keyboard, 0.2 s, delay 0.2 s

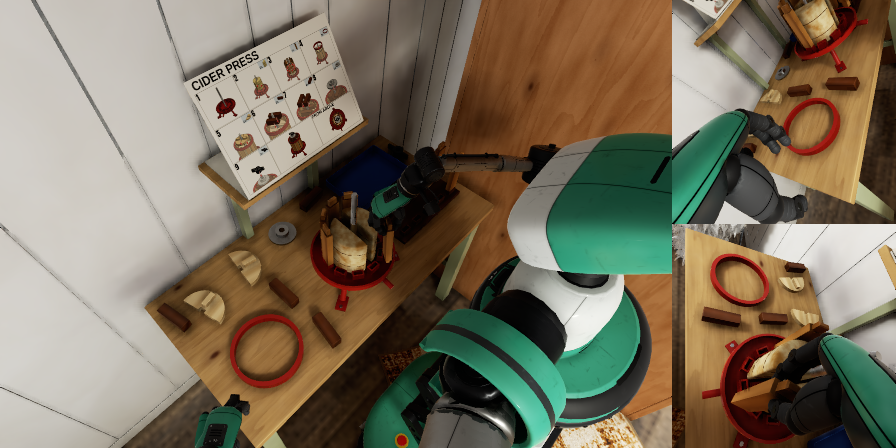R 126 874 643, 14 99 3, -98 14 -12, 13, tips 15 33 124, 24 60 126, 7 61 125, -10 42 56, -22 41 51. L -205 907 169, 0 99 12, -3 12 -99, 58, tips 15 -10 124, 24 -83 125, 6 -83 125, -10 -40 66, -21 -39 60. Base. Camera 1168, -1 80 60, 100 1 0

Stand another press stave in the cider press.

R> a17 r2 s16 q9 x13 thumb 1 -1 1 middle 0 -1 -1 little -1 2 -1
